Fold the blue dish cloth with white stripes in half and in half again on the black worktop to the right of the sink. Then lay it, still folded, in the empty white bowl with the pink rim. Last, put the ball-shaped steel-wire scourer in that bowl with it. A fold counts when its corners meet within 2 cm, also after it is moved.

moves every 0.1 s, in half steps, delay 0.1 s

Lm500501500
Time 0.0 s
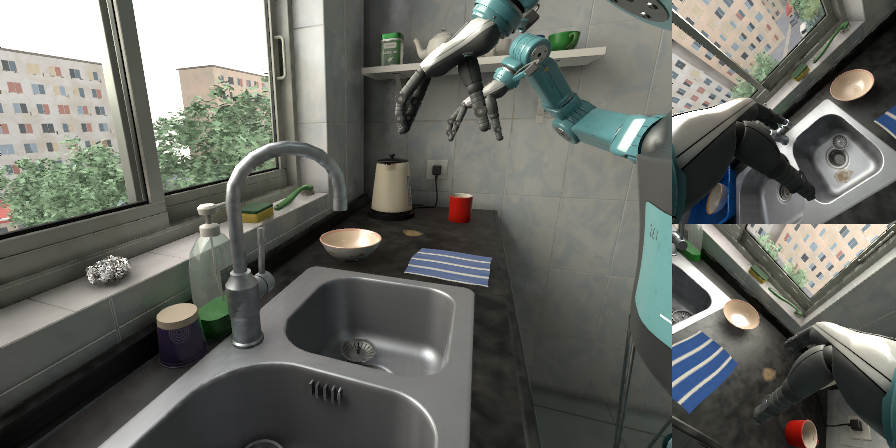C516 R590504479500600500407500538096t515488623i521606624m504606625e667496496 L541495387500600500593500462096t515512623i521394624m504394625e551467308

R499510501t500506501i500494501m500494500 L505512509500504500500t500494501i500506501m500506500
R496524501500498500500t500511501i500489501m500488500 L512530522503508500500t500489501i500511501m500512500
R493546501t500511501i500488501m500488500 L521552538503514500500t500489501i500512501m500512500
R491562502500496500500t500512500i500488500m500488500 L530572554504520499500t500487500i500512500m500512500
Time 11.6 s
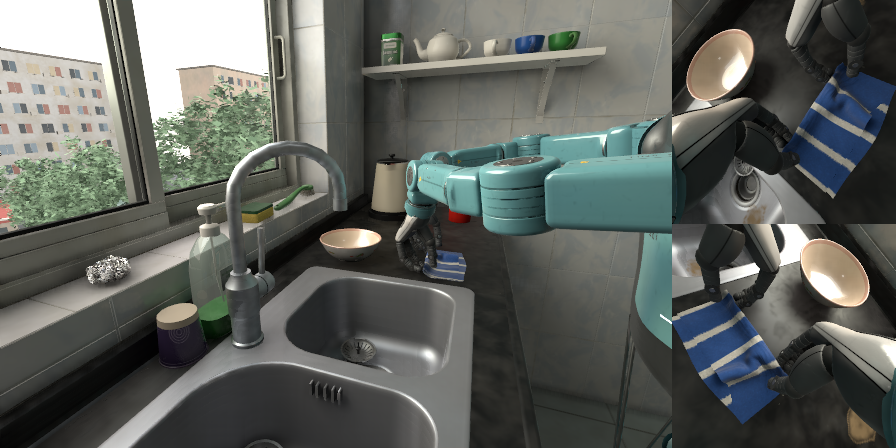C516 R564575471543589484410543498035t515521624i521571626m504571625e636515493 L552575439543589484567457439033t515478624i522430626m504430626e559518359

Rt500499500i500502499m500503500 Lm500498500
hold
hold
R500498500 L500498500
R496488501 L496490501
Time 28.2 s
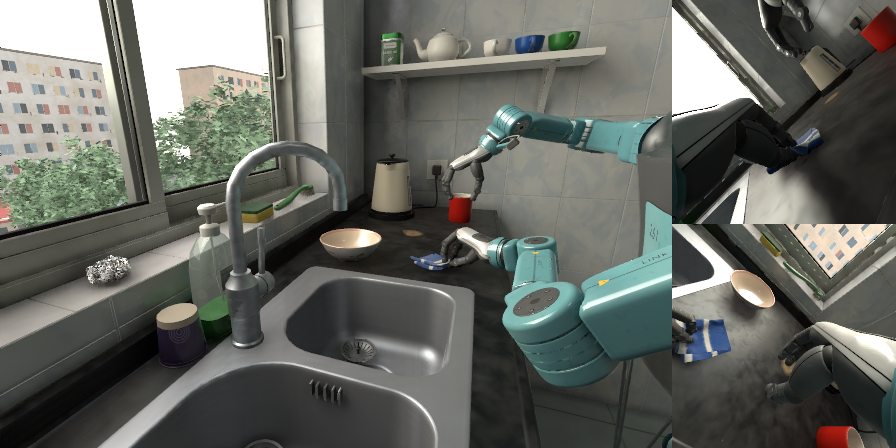C516 R586543482500600501408500538043t515518624i521576625m504576625e678506496 L568575446463574556541567438000t513464625i522452625m505451625e564555338

Lt503517499i500478501m500479500
Lt502520500i500475500m500484500
Li499482499m500487500
Lt500510500
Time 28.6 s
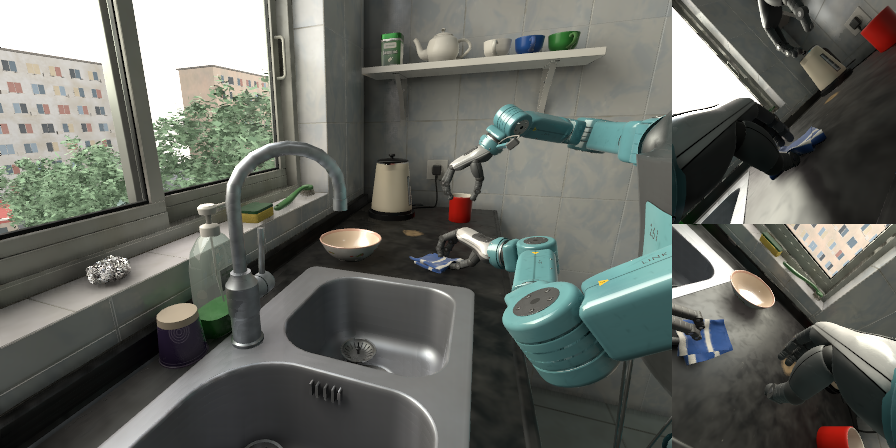C516 R586543482500600501408500538043t515518624i521576625m504576625e678506496 L568575446462574556541567439030t515475624i522430626m504431625e564555338

Lt500510500
Lt500511501
Lt500511501
L501502499t500512502
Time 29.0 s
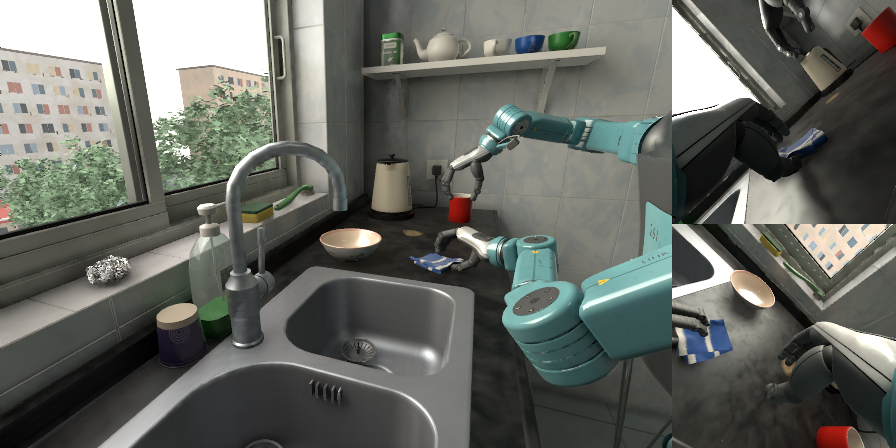C516 R586543482500600501408500538043t515518624i521576625m504576625e678506496 L568575446462574556541568439038t515478623i521424625m504425625e564555338

L505494493t500512502
L508484488t500512501
L509476483499498499500t500510501e490490498
R499500499 L508470482t500505500
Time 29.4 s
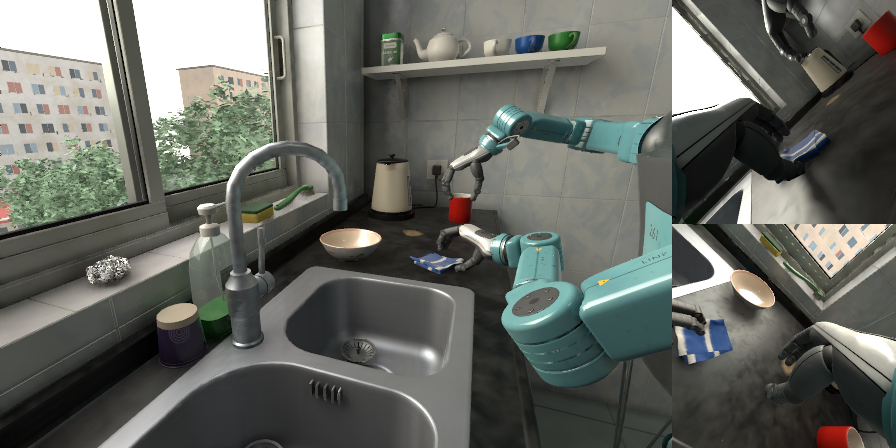C516 R586543482500600501408500538043t515518624i521576625m504576625e678506496 L570571444463574556542567438049t515489625i521424625m504425625e563554337

R493506493500504500500 L502466479497500500500t500496500
R485514481500510500500 L491466470496500498500t500493500
R469528460500522500500 L471464451492500494500t500493500
R455542441499534499500 L454460431488500492500e452462438
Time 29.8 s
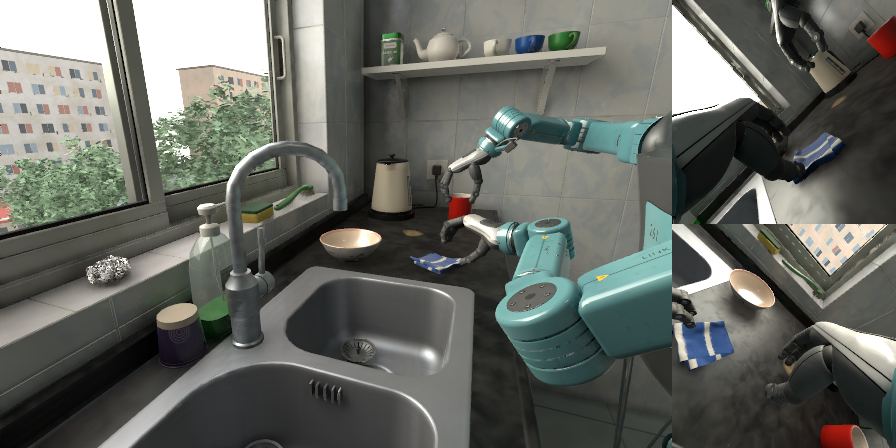C516 R582547478500600500411500546043t515518624i521576625m504576625e671506497 L568564437464577553543564436045t515485625i521424625m504425625e558551332

R445552428499542499500 L443456417486500491500e445448425
R441556424500546500500 L439452412485500489500e450442416
R443554425500544500500 L440454414485502489500e459440413
R447548430500540500500 L444456421486502491500e467440416
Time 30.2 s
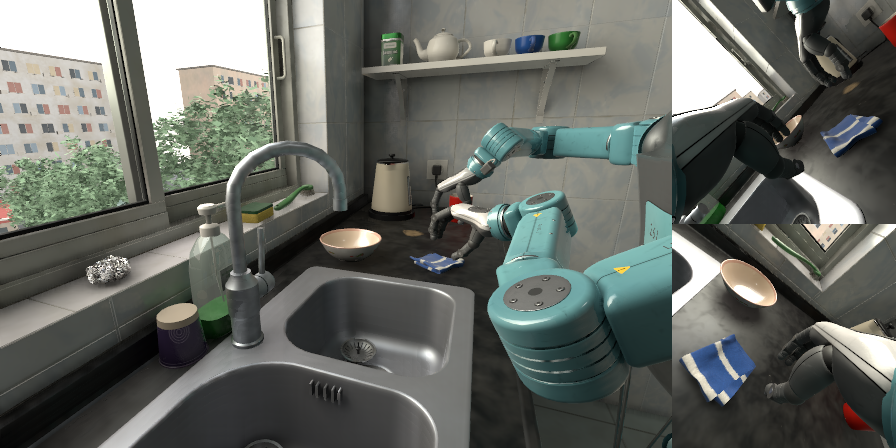C516 R570558462501600500430501572043t515518624i521576625m504576625e641511495 L555555418470584545547554430044t515483625i521424625m504425625e547539315

R459538446500532500500 L456466437488500492500
R473526462500522503500 L471476459492500494500
R488514481500512503500 L485488481
hold
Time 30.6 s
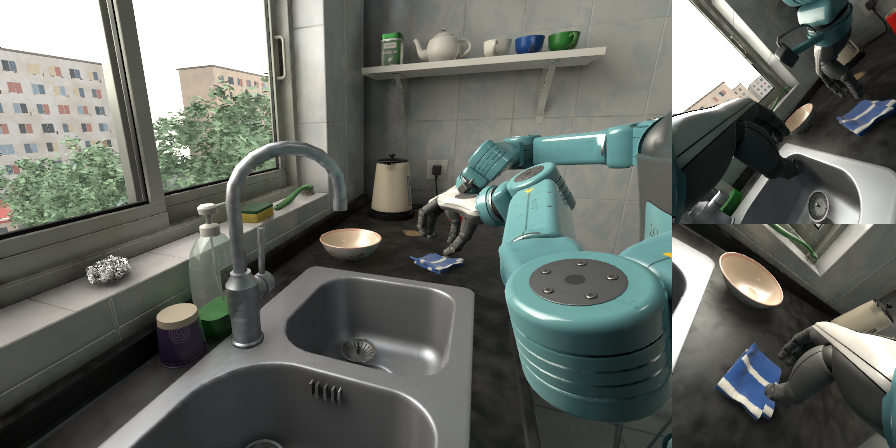C516 R564564453500600500444500583043t515518624i521576625m504576625e626516488 L549549408474588539548547426044t515483625i521424625m504425625e544531304

L500500500
R500498500
R499502501
R491518508500498500500
R488536516
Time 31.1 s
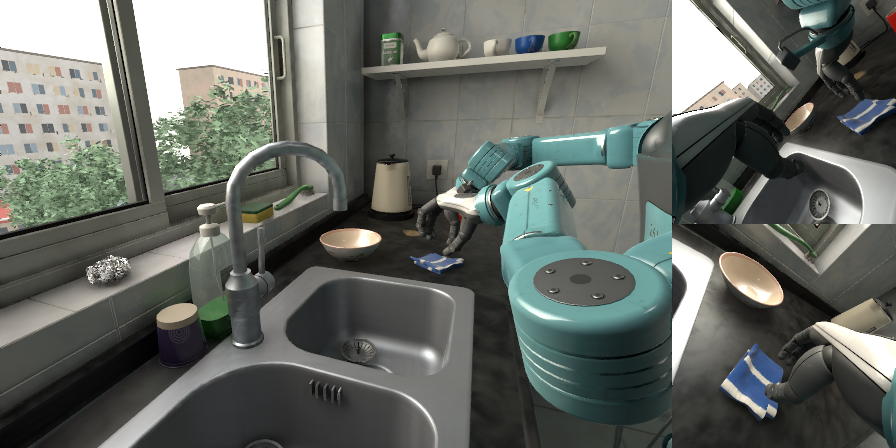C516 R563565454499600500444500583043t515518624i521576625m504576625e626517488 L549549408474588539548547426044t515483625i521424625m504425625e544531304

R488544516499498499500
R490544512
R494538505
R500532500
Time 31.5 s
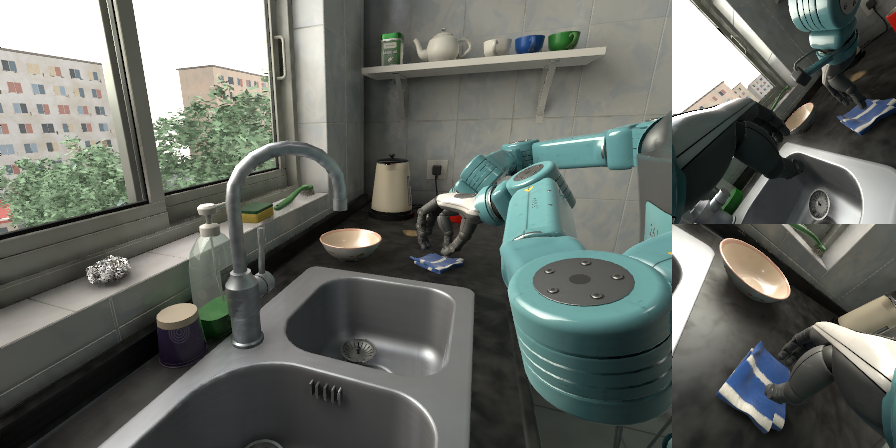C516 R561574457500600499443501582043t515518624i521576625m504576625e627520488 L549549408474588539548547426044t515483625i521424625m504425625e544531304

R503518494
R505506493
R506502492
R506502492
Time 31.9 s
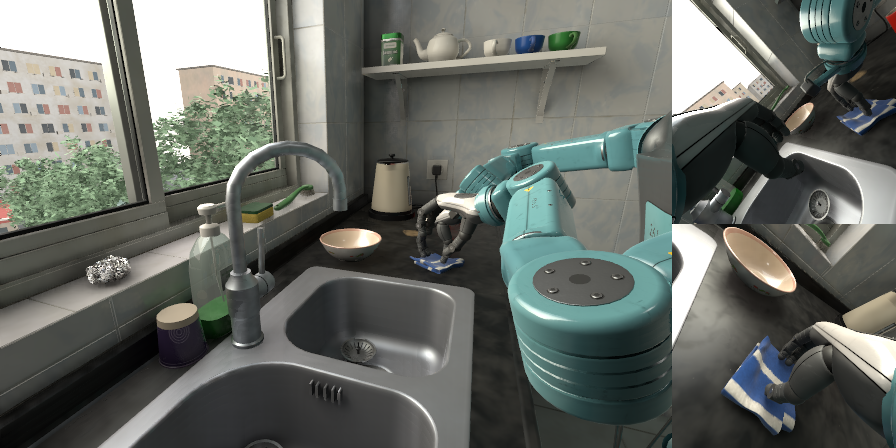C516 R562577456500600499443501582043t515518624i521576625m504576625e627522488 L549549408474588539548547426044t515483625i521424625m504425625e544531304

R506502492
R505500493
R505500493
R505502493
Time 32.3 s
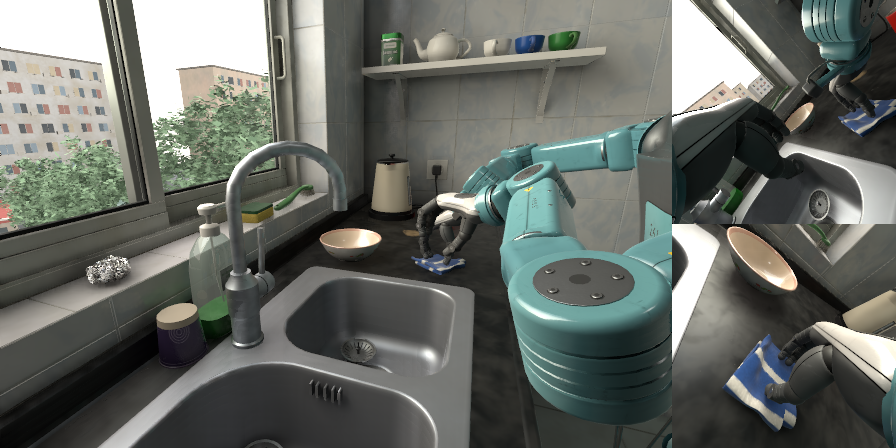C516 R563577454500600499443501582043t515518624i521576625m504576625e627522487 L549549408474588539548547426044t515483625i521424625m504425625e544531304

R506502492
R505500493
R503500494
hold
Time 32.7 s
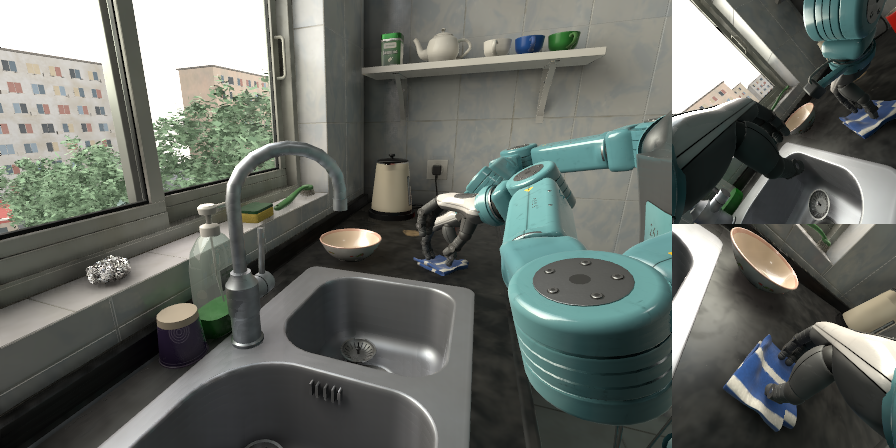C516 R564577452500600499443500582043t515518624i521576625m504576625e626522487 L549549408474588539548547426044t515483625i521424625m504425625e544531304

hold
hold
R499494501t500494500i500506500m501507500
R499488501t500492500i500509500m501511500
R494484505m500509500
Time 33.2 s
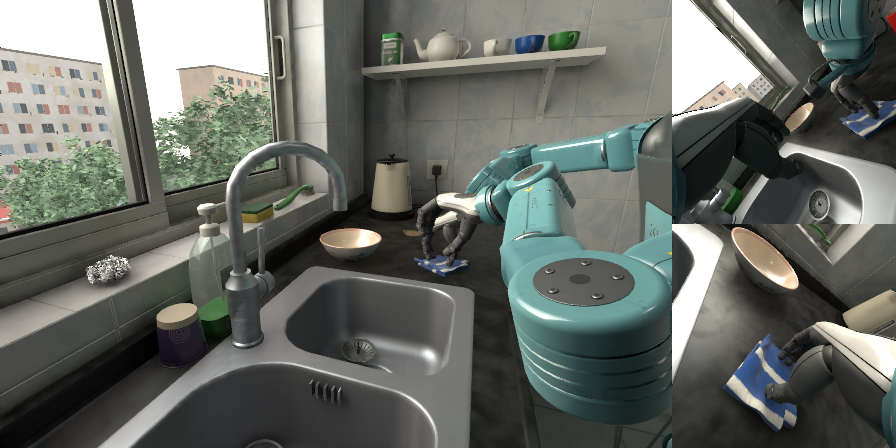C516 R564577452500600499443501582048t515515624i521578625m504579625e626522487 L549549408474588539548547426044t515483625i521424625m504425625e544531304

R488486508497500497500i500504500m500503500
R485496511
R485504511497502497500
R491512508
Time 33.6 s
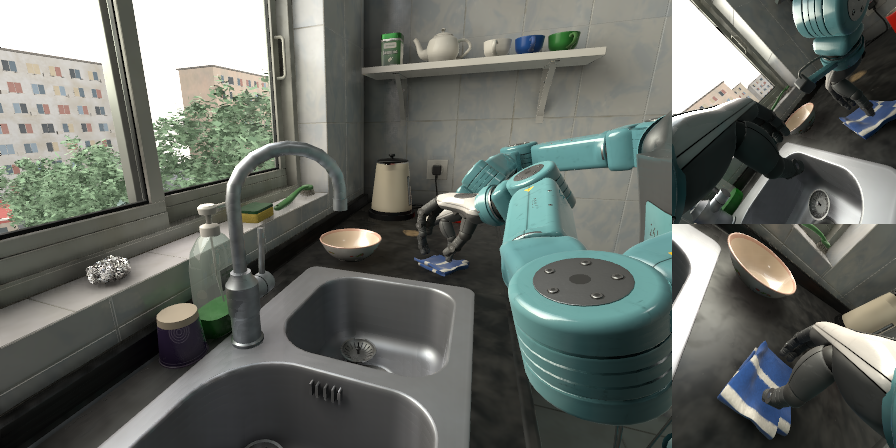C516 R561575454502600498443503582059t515510624i521584625m504585625e626521487 L549549408474588539548547426044t515483625i521424625m504425625e544531304

R496516504
R499516501
R500510500
R500506500
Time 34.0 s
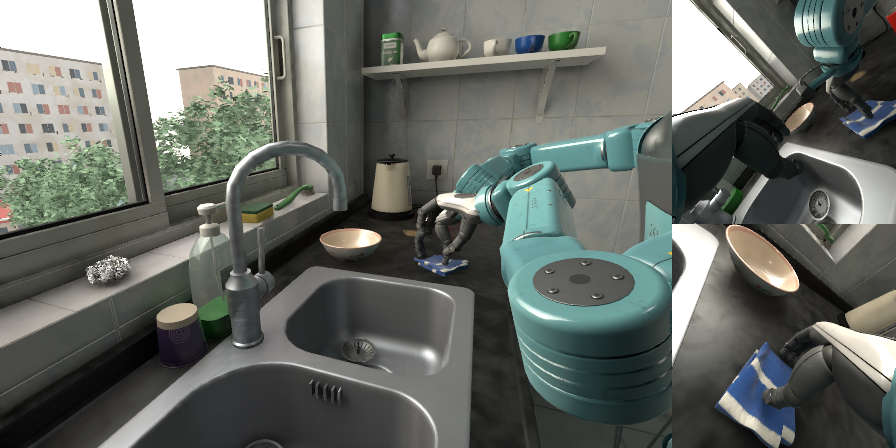C516 R560578455502600497444503583059t515510624i521584625m504585625e626522487 L549549408474588539548547426044t515483625i521424625m504425625e544531304

R500504500
hold
hold
R502504496501500501500t500505500i500495500m500495500
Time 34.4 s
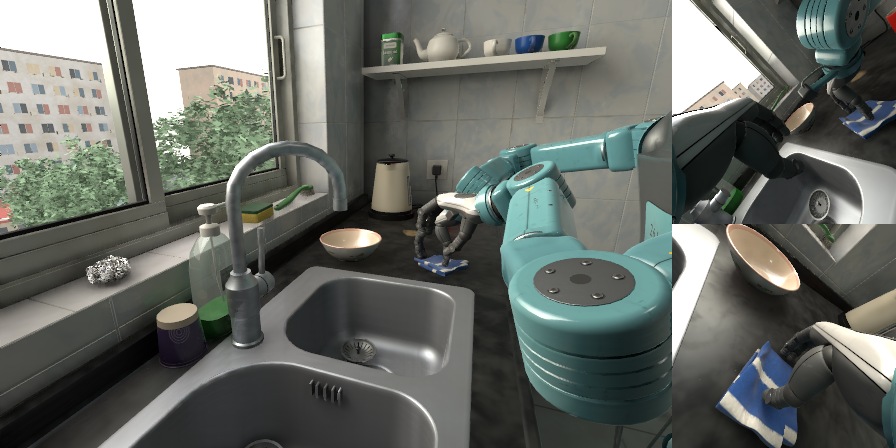C516 R560578455502600498444503583059t515510624i521584625m504584625e626522487 L549549408474588539548547426044t515483625i521424625m504425625e544531304

R505504493504500504500
R506504492i500495500
R504504496t501504500i500499500m499500500
R503504497t501508500i500496500m500498500
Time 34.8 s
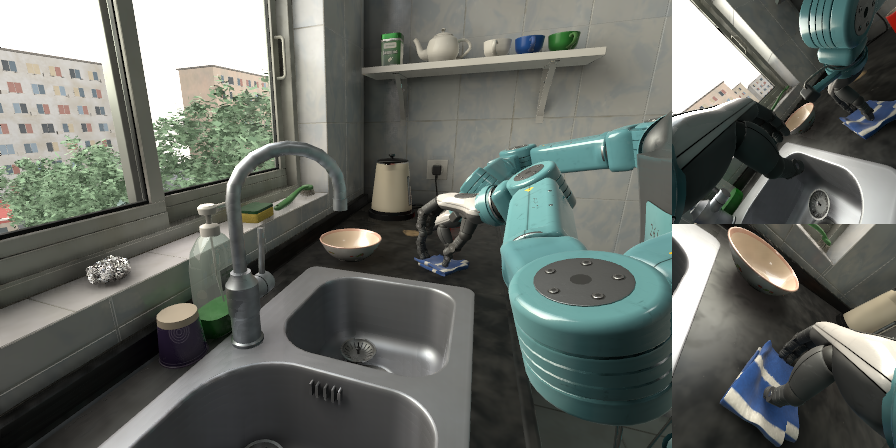C516 R561578454500600499444500583050t515514624i521579625m504580625e625523487 L549549408474588539548547426044t515483625i521424625m504425625e544531304

Rt501513499i500493499m500497499
Rt501513499i500492499m500496499
Rt501509499m500496499
Rt500503500m500497500
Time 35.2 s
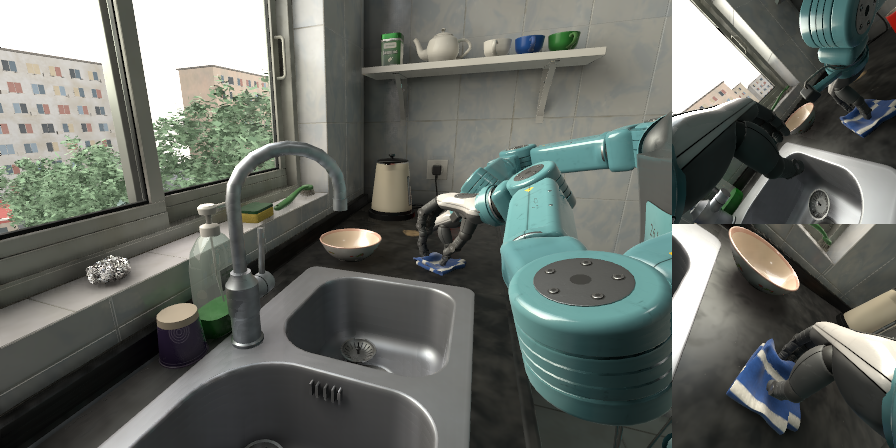C516 R561578454500600499444501583033t515526623i521572624m504576624e625523487 L549549408474588539548547426044t515483625i521424625m504425625e544531304

Rm500497501
Rt500499501i500500501
R501502499506500503500t500498501
R503500494515500508500t500496501i500501501e487496495
R505500493517500509500t500494501i500503500m500501500
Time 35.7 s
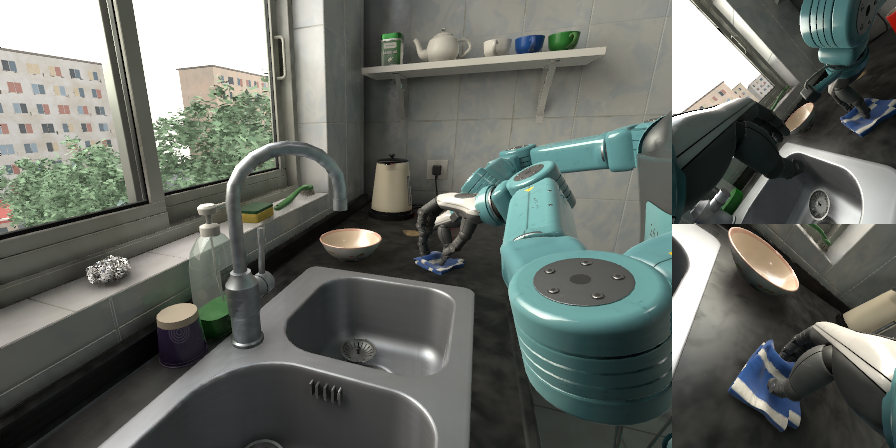C516 R561578454498600502444497583032t516526623i521572625m504574625e624522486 L549549408474588539548547426044t515483625i521424625m504425625e544531304

R503502494t500493501e487488495
Rt500492501e494486500
R501506499494498497500t500492501
R500508500490500492500t500493501
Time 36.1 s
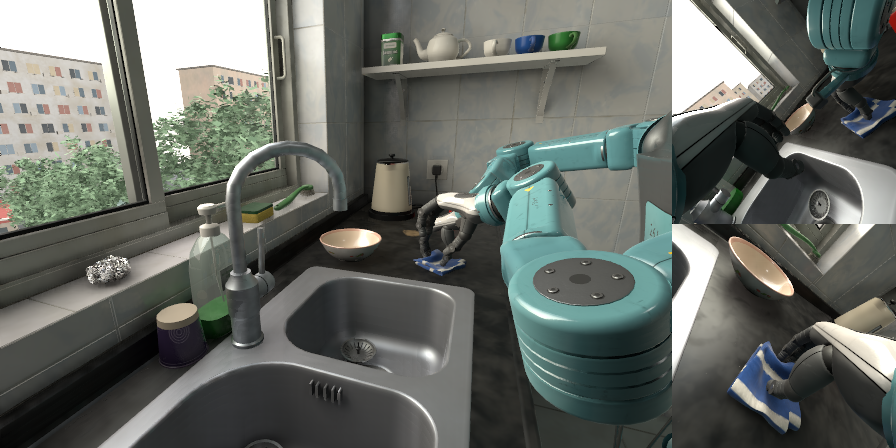C516 R562577453495600507444491582037t515523624i521574625m504575625e623520486 L549549408474588539548547426044t515483625i521424625m504425625e544531304

R500508503488500490500t500493501
R500506503489500491500t500493500
R500506503493500495500t500494500
R500504500
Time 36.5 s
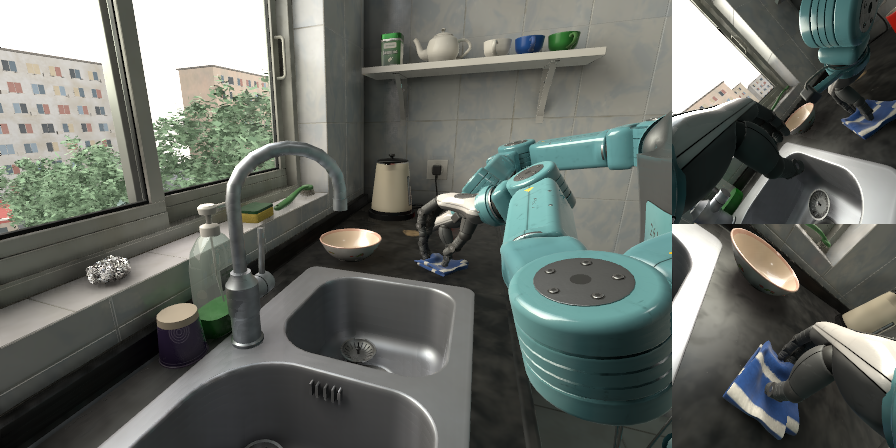C516 R562578453501600499444501583042t515517624i521574625m504574625e624519487 L549550408474588539548547426044t515483625i521424625m504425625e544531304

hold
Rt500502500i500499500
Rt500508500i500496500m500498500
Rt501512498i500494499m500497499
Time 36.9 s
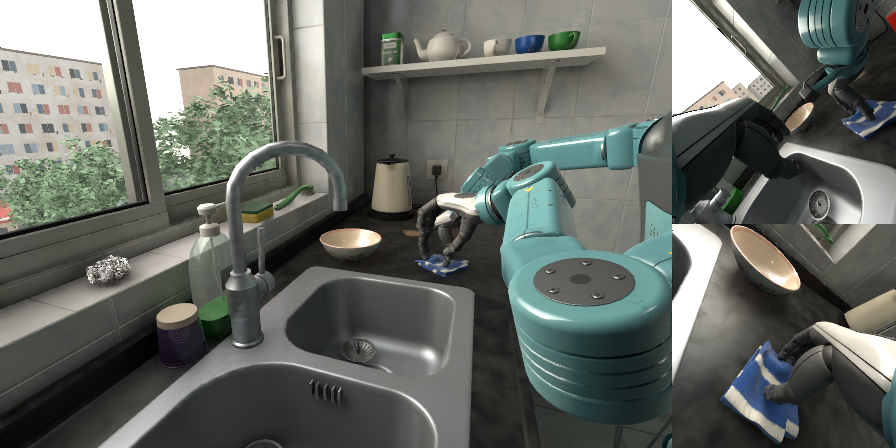C516 R562578453501600499444502583042t515517624i521573625m504574625e624519487 L549549408474588539548547426044t515483625i521424625m504425625e544531304

R503500497506500503500t501514498i500493499m500496499
R503498494508500506500t501512498i500493499m500495499
R505498493507500505500t500508499
R505498493t500506499i500495499m500496500
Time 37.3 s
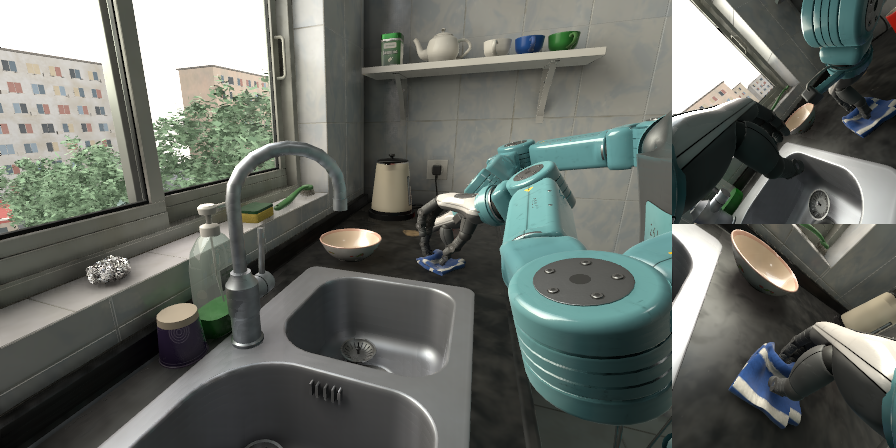C516 R562578452498600503444497583021t516531622i521565624m504569624e623520486 L549549408474588539548547426044t515483625i521424625m504425625e544531304

R503500497501500501500t500502500i500497500m500497500
R501500499500500500500t500499501i500499501m500498501
R500502500494500497500t500497501i500501501
R499504501490500492500m500499501
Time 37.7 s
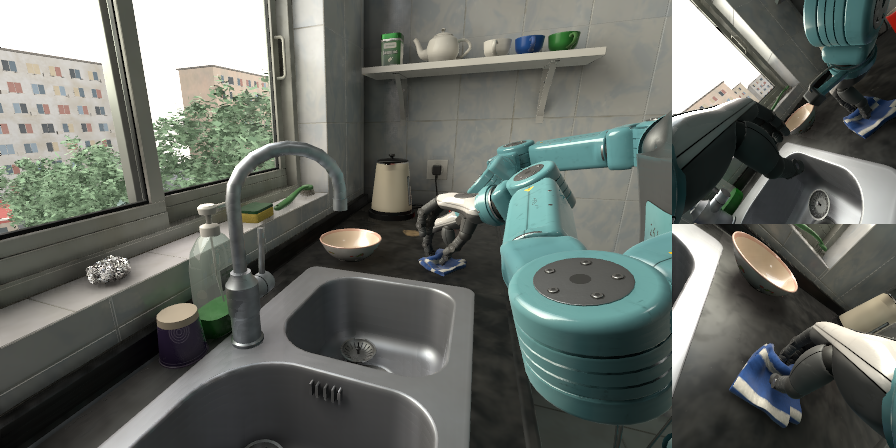C516 R563578452499600502444498583018t516532623i521563625m504566625e624520486 L549549408474588539548547426044t515483625i521424625m504425625e544531304

R499502501492500494500t500497501m500498500
R499500501m500499500
Rt499497501
hold
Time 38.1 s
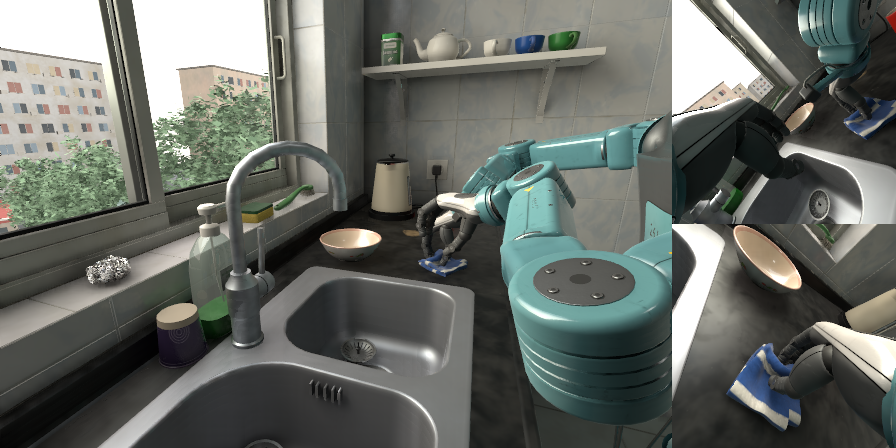C516 R562578452502600498444503582020t516529624i521564625m504565625e624520487 L549549408474588539548547426044t515483625i521424625m504425625e544531304

R500502500501500501500
R503500497511500506500i500501500
R504498496521500514500
R503498494526500517500e477498486
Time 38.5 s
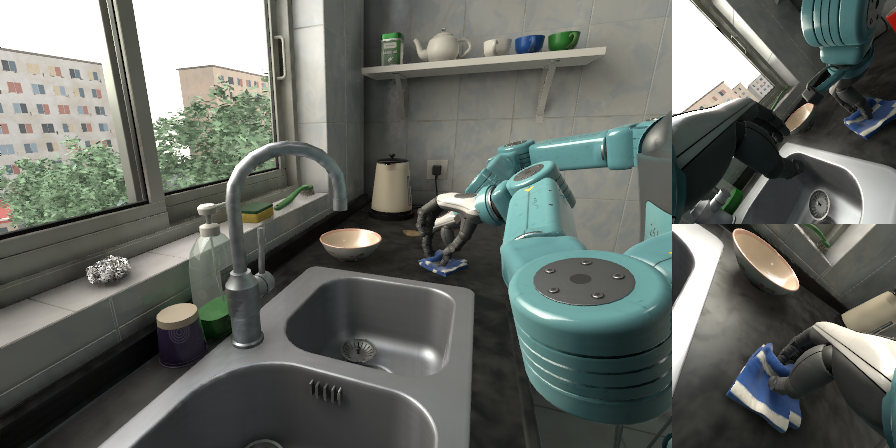C516 R563577452497600505444494582021t515529624i521565625m504565625e623520486 L549549408474588539548547426044t515483625i521424625m504425625e544531304

R503498494526500517500e471490483
R502500496516500512500
Rt500499500
R500504503490500492500e503484506
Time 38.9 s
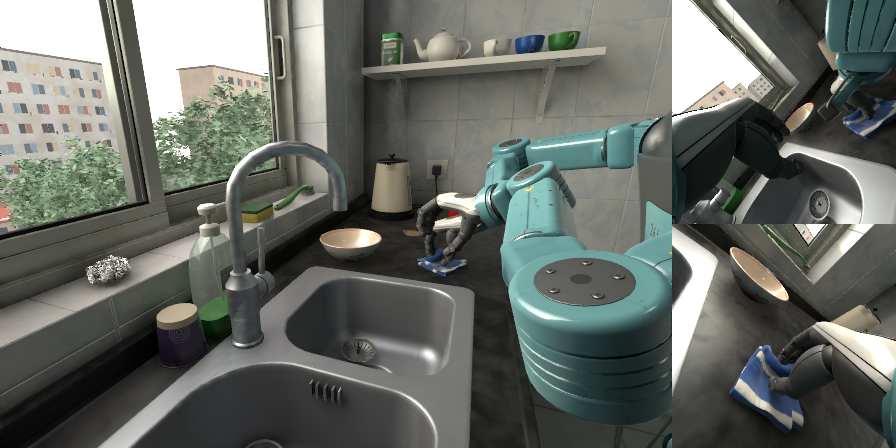C516 R563577451488598517445479581021t515529624i521565625m504565625e619519484 L549549408474588539548547426044t515483625i521424625m504425625e544531304

R497506506477500483500e511468512
R495506507471500480500t500498501i500500501
R497506506473500482500
R498504504481500488500
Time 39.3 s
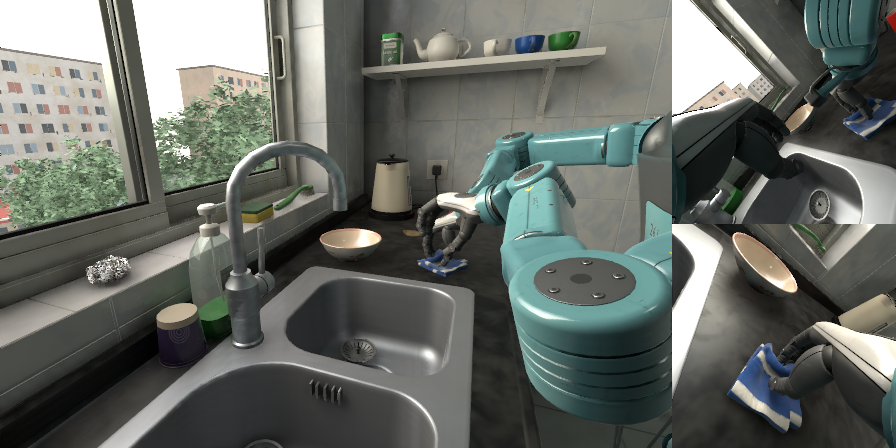C516 R563578452501600499444501583022t515528624i521565625m504565625e622514486 L549549408474588539548547426044t515483625i521424625m504425625e544531304

R499504501
Rt500501500
Rt500497500i500506500m500506501
Rt500496500i500508500m500508501
Ri500509500m500508501
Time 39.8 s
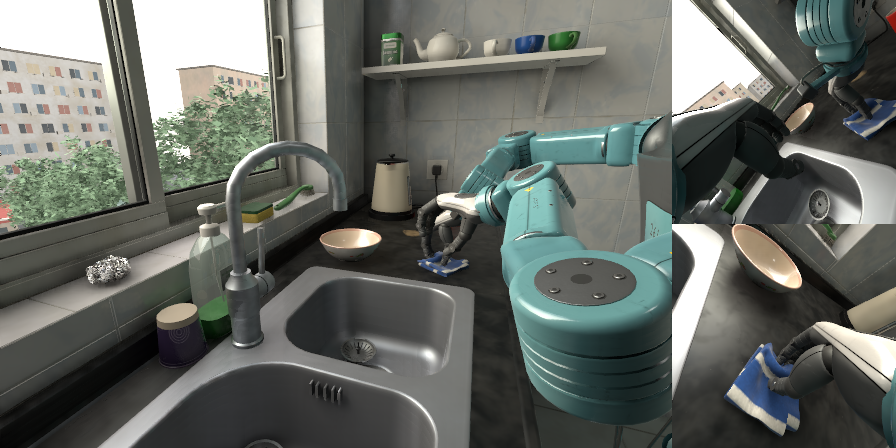C516 R562578452503600496444505583025t515526624i521565625m504566625e623514487 L549549408474588539548547426044t515483625i521424625m504425625e544531304

Ri501508500m500507501
hold
hold
Ri500502501
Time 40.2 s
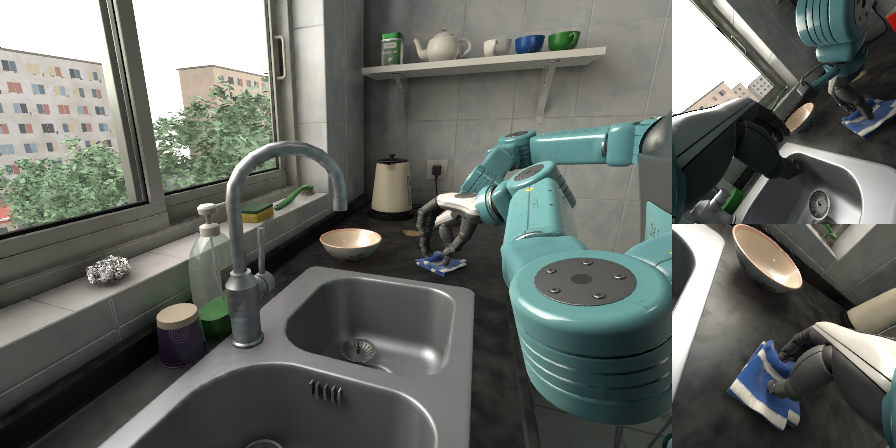C516 R562578452503600496444505583034t515523624i521573625m504571625e623514487 L549549408474588539548547426044t515483625i521424625m504425625e544531304

hold
R501506499503500500500i500500501
R501508499507500505500m500502502
R501508499507500505500
R501506499504500502500i500500501
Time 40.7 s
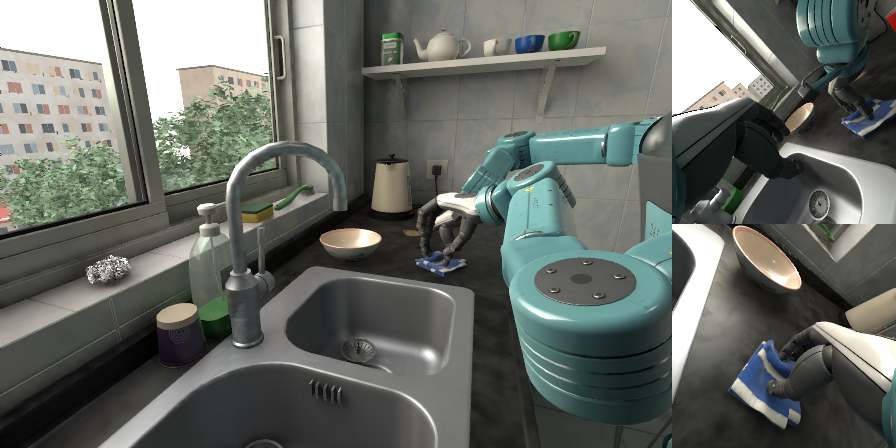C516 R562578452500600499444501583034t515523624i521572625m504572625e622514486 L549549408474588539548547426044t515483625i521424625m504425625e544531304

Ri500499500
Rm500501501
Rt501500500i500499500
Ri500499500
R500500500500500500500m500501501
Ri500498500
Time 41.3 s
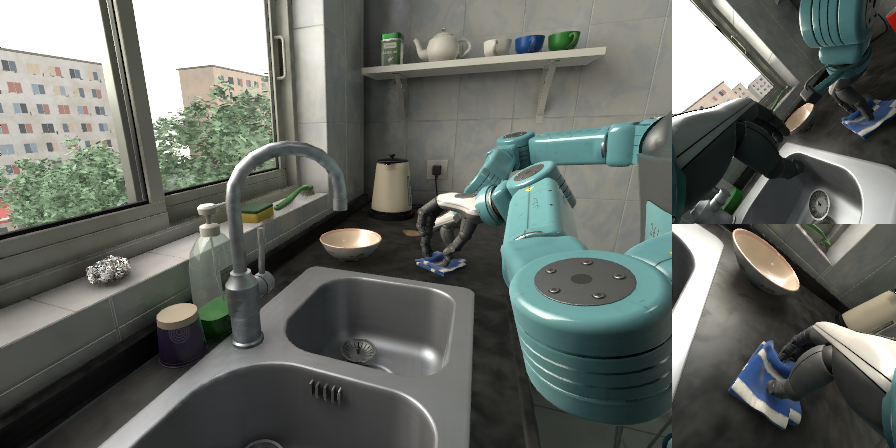C516 R562577452500600500444500583033t515523624i521571626m504571626e622514486 L549549408474588539548547426044t515483625i521424625m504425625e544531304

hold
R500502500i500499500
Rm500501500
Ri500500499m500500499
R501504499t500495500i500506499m500506500
R503504494t500494500i500509499m500508500
R505504493501500501500t500493500i500509500m500509500
